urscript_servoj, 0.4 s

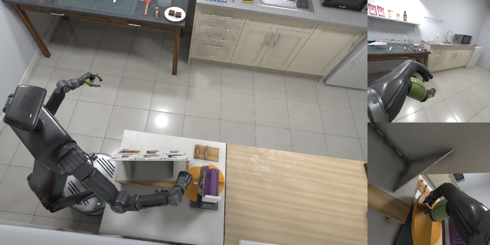R joints 6 51 42 78 73 -84 -75, 411 -625 967, 32 -20 -92, 80 58 15, 3, tips 15 36 124, 24 53 125, 6 55 125, -10 43 56, -22 42 51. L joints -9 12 13 135 24 -57 43, 453 240 983, 57 -52 -63, -80 -53 -29, 26, tips 15 -26 124, 24 -67 125, 7 -67 126, -10 -40 66, -21 -39 60. Torso joints 451. Base. Camera 105 -762 2295, 37 27 -89, 70 -71 8
servoj([0.1075, 0.8852, 0.7412, 1.3546, 1.2703, -1.4731, -1.3050]) # right
rq_move(247) # right
set_thumb([0.015, 0.036, 0.124]) # right
set_index([0.024, 0.053, 0.125]) # right
set_middle([0.006, 0.055, 0.125]) # right
set_ring([-0.010, 0.043, 0.056]) # right
set_little([-0.022, 0.042, 0.051]) # right
servoj([-0.1526, 0.2100, 0.2259, 2.3600, 0.4256, -1.0026, 0.7586]) # left
rq_move(185) # left
set_thumb([0.015, -0.026, 0.124]) # left
set_index([0.024, -0.067, 0.125]) # left
set_middle([0.007, -0.067, 0.126]) # left
set_ring([-0.010, -0.040, 0.066]) # left
set_little([-0.021, -0.039, 0.060]) # left
set_torso([0.451])
set_base([0.000, 0.000, 0.0000])

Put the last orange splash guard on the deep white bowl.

servoj([0.1675, 0.8510, 0.6408, 1.3048, 1.2560, -1.3822, -1.4419]) # right
rq_move(255) # right
set_thumb([0.016, 0.054, 0.117]) # right
set_index([0.022, 0.045, 0.122]) # right
set_middle([0.005, 0.046, 0.121]) # right
set_ring([-0.011, 0.042, 0.056]) # right
rq_move(184) # left
set_index([0.023, -0.068, 0.126]) # left
set_little([-0.021, -0.039, 0.059]) # left
set_base([0.000, 0.000, 0.0001])
